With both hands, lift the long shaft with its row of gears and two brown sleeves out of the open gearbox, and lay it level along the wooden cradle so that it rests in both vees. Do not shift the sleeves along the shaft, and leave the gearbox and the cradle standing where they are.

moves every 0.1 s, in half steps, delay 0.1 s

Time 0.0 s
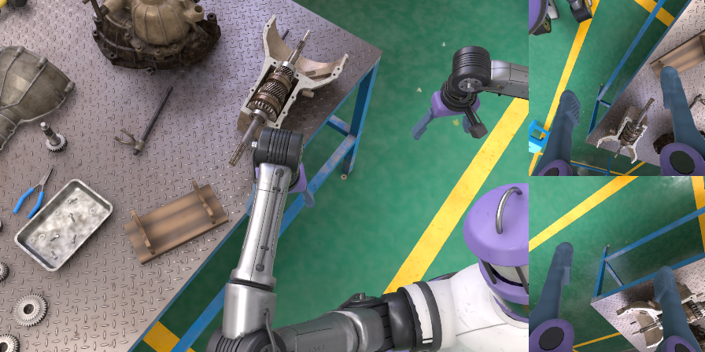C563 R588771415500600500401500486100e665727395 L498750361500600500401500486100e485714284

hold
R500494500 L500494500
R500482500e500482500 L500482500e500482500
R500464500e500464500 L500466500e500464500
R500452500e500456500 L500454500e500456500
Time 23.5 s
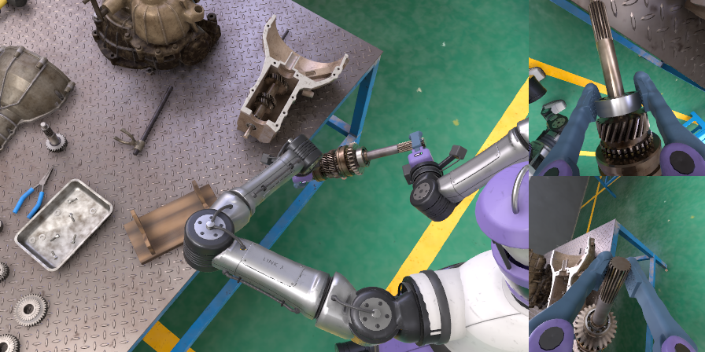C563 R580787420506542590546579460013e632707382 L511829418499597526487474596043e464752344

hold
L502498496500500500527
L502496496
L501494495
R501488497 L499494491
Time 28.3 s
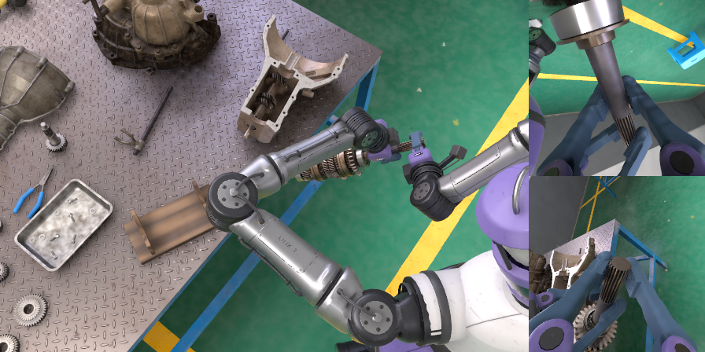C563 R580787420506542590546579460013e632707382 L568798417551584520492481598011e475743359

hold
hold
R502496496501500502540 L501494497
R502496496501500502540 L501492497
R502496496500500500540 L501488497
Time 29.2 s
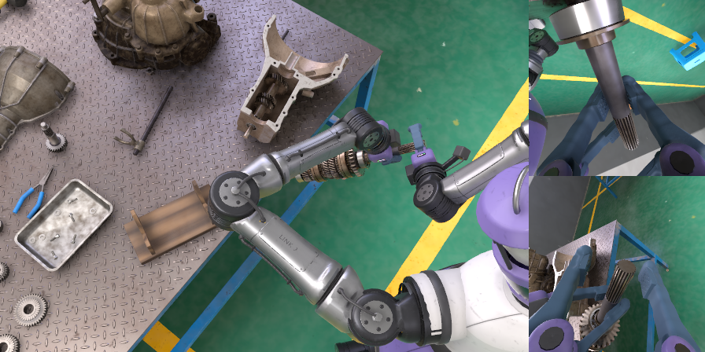C563 R581784417505542591545580461060e633705381 L569799416550584519493482598011e476743360

R518470452
R518466449
R517468455
R510482473
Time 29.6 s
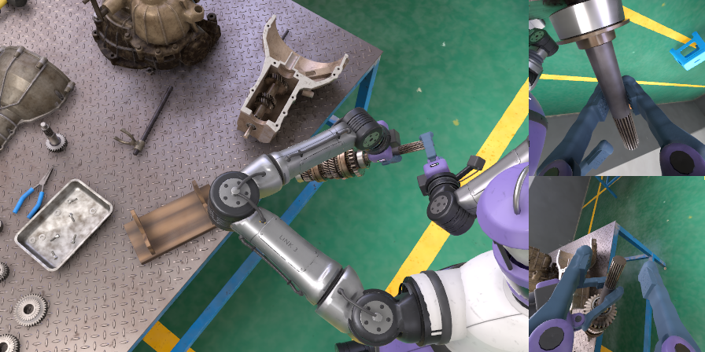C563 R585777407505542591545580461060e637699378 L569799416550584519493482598011e476743360

R503494489
hold
hold
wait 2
R497500499
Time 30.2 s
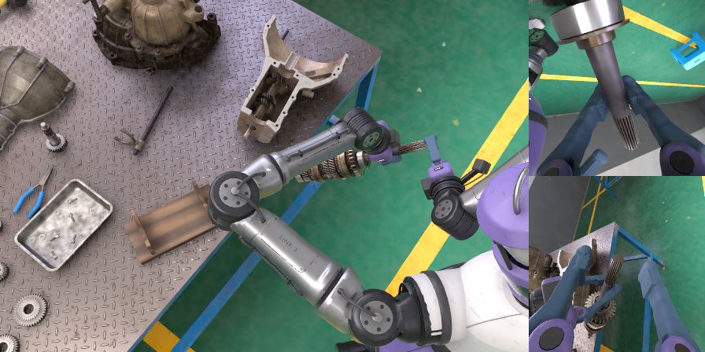C563 R586777406505542591545580460060e637699377 L569799416550584519493482598011e476743360

hold
R499500498
hold
hold
L488460519509490492500
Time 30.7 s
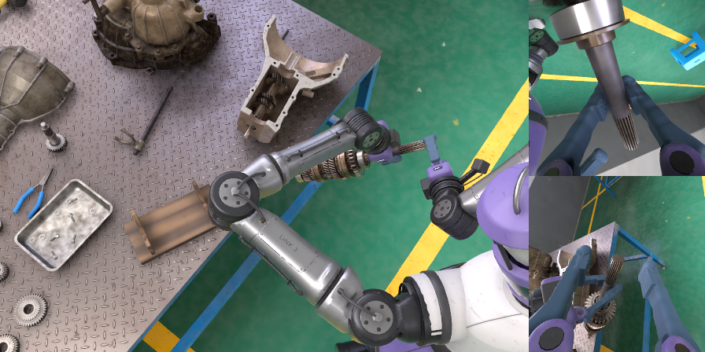C563 R585777406505542591545580460060e637699377 L569799416550584519493482598011e476743360

L479442534516482488500
R498498497 L470430544520476483500
L461418544522472482500
L458418546522470482500
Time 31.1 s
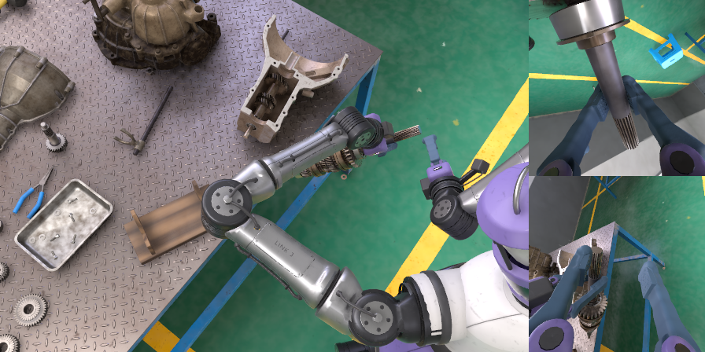C563 R585777406505542591545580460060e636699377 L563790424554576537475472593011e471743354

L456422547520468483500e478490464
L454430544518468484500e483488468
L450430544518466484500e483490468
L441430542518466484500e487494471
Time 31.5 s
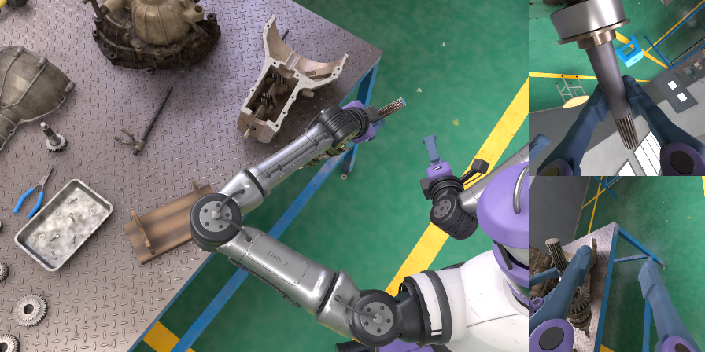C563 R585777406505542591545580460060e636699377 L554780434551563558452465580011e467742347

L436432541517466482500e486496469
L432434539516466483500e484502470
L428434536515466482500e485504472
L425432534515464482500e489500474
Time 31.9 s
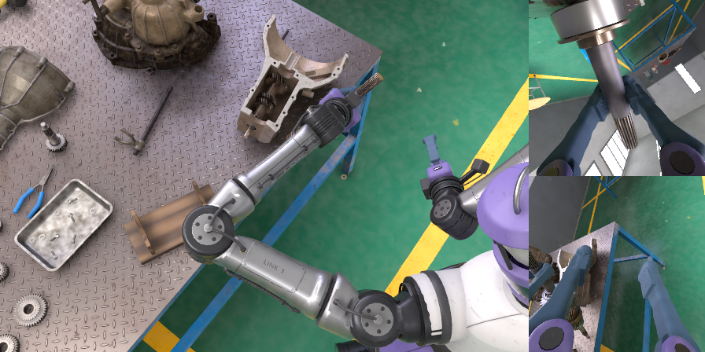C563 R585777406505542591545580460060e636699377 L540770443541551576430464562011e464743341

L423436530515464482500e489502474
R501498497 L418438526515466482500e489506474
L415442521512466481500e490506476
L412446516512464481500e489508474
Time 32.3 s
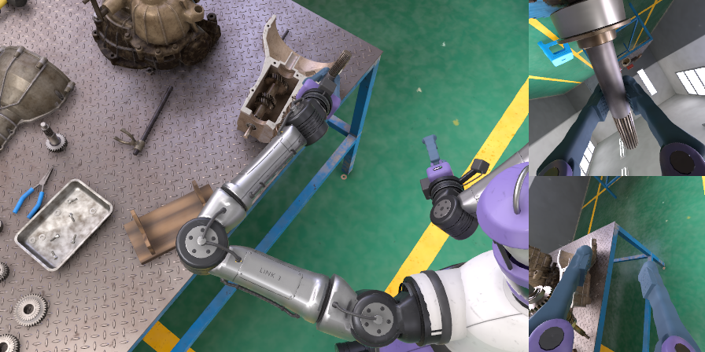C563 R585777406505542591545580460060e636699377 L523761450525539588413468539011e462745336

L411450512510464482500e490508476
L409454508510464482500e491508477
L405458506510464482500e491508477
L407462500509464483500e493506481
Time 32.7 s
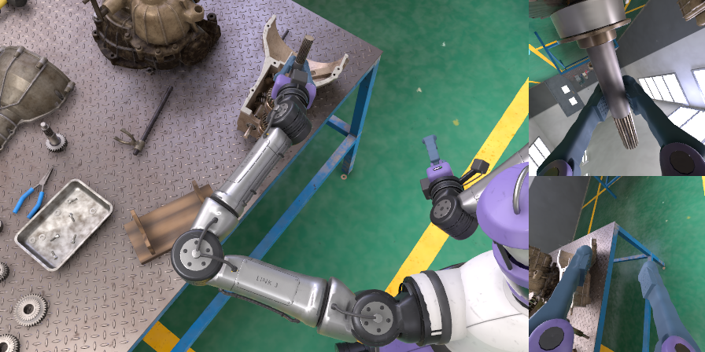C563 R585777406505542591545580460060e636699377 L504754453506531595403478513011e460747332

L405466494509464483500e493502476
L407470489509464483500
L406474484509464483500
L409478480507464484500
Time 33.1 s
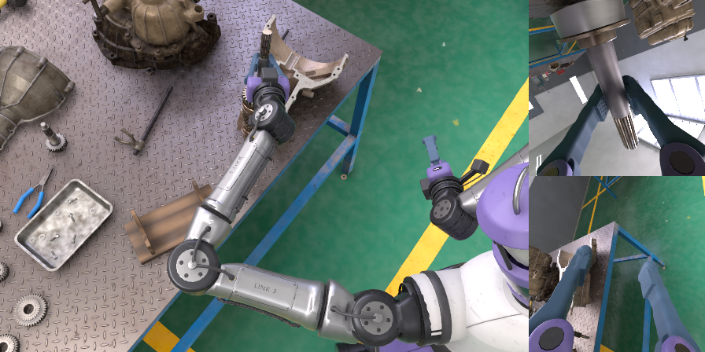C563 R585777406505542591545580460060e636699377 L486751452486526595401487489011e459748329

L411482477507464484500
L414484470507464484500
L418488465507464484500
L421492462505464485500
